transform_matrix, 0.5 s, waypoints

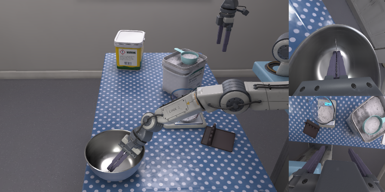R 499 -350 357, 0 0 -100, 0 -100 0, 80. L 1002 101 49, 63 19 -75, 74 -44 51, 1. Camera 926 789 840, -5 -83 -56, -100 5 2
right matrix: 1.000 0.000 0.000 0.499 0.000 -1.000 0.000 -0.350 0.000 0.000 -1.000 0.357; gripper: 0.080
left matrix: 0.234 0.740 0.631 1.002 0.880 -0.437 0.186 0.101 0.413 0.511 -0.753 0.049; gripper: 0.001

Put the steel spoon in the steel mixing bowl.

right matrix: 1.000 0.000 0.000 0.499 0.000 -1.000 -0.001 -0.350 0.000 0.001 -1.000 0.357
left matrix: 0.234 0.741 0.630 1.002 0.880 -0.436 0.186 0.101 0.413 0.511 -0.754 0.049; gripper: 0.014
